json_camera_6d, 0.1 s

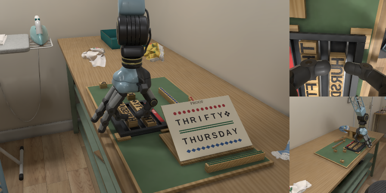R -42 70 904, -3 91 41, -93 12 -34, 22, tips 0 -24 158, 30 103 172, 0 21 160, -30 112 168. Camera 484, 1 -91 -41
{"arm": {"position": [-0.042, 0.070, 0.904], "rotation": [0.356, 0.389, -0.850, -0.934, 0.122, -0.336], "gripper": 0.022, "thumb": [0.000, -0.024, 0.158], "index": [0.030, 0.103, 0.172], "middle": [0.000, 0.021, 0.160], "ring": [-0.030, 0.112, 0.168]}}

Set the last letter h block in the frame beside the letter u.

{"arm": {"position": [-0.042, 0.072, 0.906], "rotation": [0.356, 0.389, -0.850, -0.934, 0.123, -0.335], "gripper": 0.007, "thumb": [0.000, -0.021, 0.157], "index": [0.030, 0.103, 0.172], "middle": [0.000, 0.017, 0.159], "ring": [-0.030, 0.112, 0.168]}}
